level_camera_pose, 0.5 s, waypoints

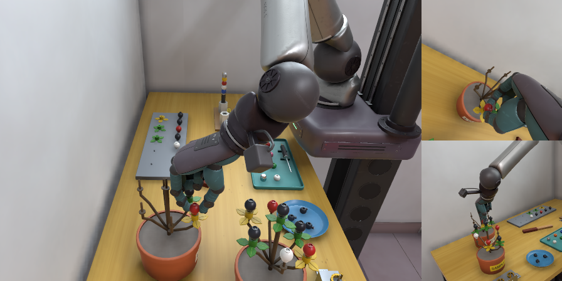R -13 372 379, -2 100 -1, -98 -1 17, 3, tips 14 34 123, 16 59 125, 7 45 63, -10 43 56, -22 41 51. Camera 522, 2 54 84, 100 -3 0
R497593345498600499402499517003t500500500i500500500m500500500r500500500l500500500

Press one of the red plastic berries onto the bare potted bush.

R496592345499600500402499517000t505534484i506469484
